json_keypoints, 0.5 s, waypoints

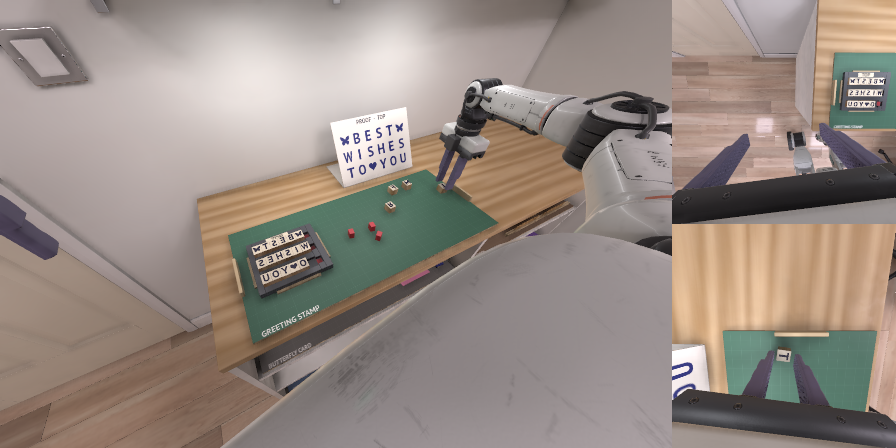R 415 -677 49, 0 0 -100, -96 29 0, 36. L 440 200 297, 0 0 -100, 0 -100 0, 128. Base. Camera 135 -46 492, 55 -39 -74, -58 -82 0
{"right": {"points": [415.1, -676.6, 168.9, 441.6, -685.0, 48.8, 387.9, -668.7, 48.9]}, "left": {"points": [440.0, 199.7, 417.2, 440.0, 125.6, 297.3, 440.0, 273.6, 297.2]}, "base": [0.0, 0.0, 0.000]}

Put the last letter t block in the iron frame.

{"right": {"points": [415.6, -676.7, 155.0, 435.1, -682.9, 35.0, 395.7, -671.0, 35.0]}, "left": {"points": [440.1, 199.0, 416.8, 440.1, 124.9, 296.9, 440.1, 272.9, 296.8]}}
